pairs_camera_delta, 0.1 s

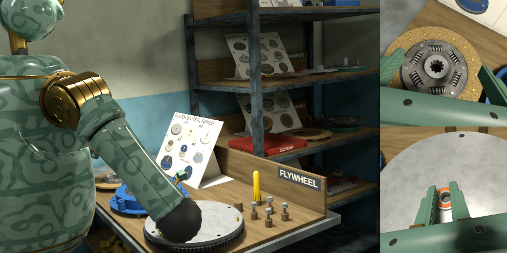R 7 266 1198, 53 40 75, 80 6 -60, 18. L -338 137 1687, 55 49 68, 75 8 -66, 110. Base. Camera 577, -7 -98 -19

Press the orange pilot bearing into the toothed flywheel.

R: position x=+0 y=+5 z=+0 | L: position x=+0 y=+0 z=+0
